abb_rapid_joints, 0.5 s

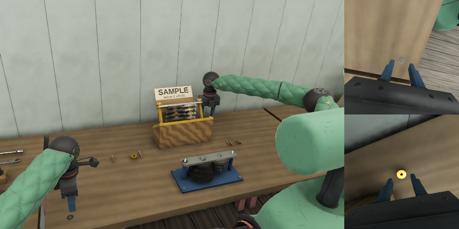R joints 101 30 -103 72 -79 86 -134, 960 -179 54, 0 0 -100, -9 -100 0, 47. L joints 128 95 -118 130 94 -99 -54, 495 531 64, 0 0 -100, -100 -1 0, 39. Torso joints 486. Base. Camera -244 483 768, 83 -32 -47, -33 -94 6
T_ROB_R: MoveAbsJ [100.8,29.7,-103.0,71.9,-78.8,85.5,-133.9], vmax, fine, tool0;
T_ROB_R: g_MoveTo 46.9;
T_ROB_L: MoveAbsJ [127.6,95.5,-117.5,129.8,93.7,-99.5,-54.1], vmax, fine, tool0;
T_ROB_L: g_MoveTo 38.7;
Set_torso [485.6];
Set_base [0.0,0.0,0.0];

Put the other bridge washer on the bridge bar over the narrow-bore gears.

T_ROB_L: MoveAbsJ [126.5,96.7,-117.5,129.3,92.1,-99.1,-55.8], vmax, fine, tool0;
Set_base [0.0,0.1,0.0];
